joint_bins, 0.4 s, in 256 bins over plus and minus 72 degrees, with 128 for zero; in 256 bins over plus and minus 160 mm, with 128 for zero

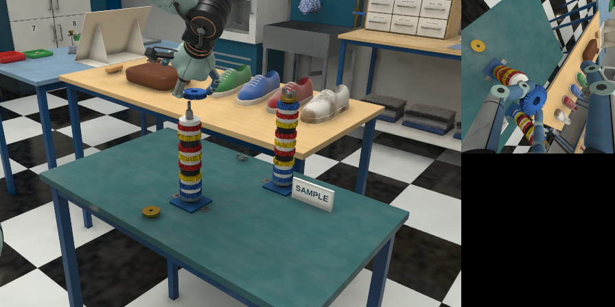R joints 40 26 92 47 75 -82, 474 -183 311, 30 59 -75, 84 20 50, 88, tips 0 -15 146, 71 41 147, -51 31 148. Torso joints 279. Base. Camera -248 -930 612, 70 58 -41, 65 -76 2

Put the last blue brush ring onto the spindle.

127 126 132 128 126 127 131 128 128 128 128 128 128 128 128 128 128 128 128 128
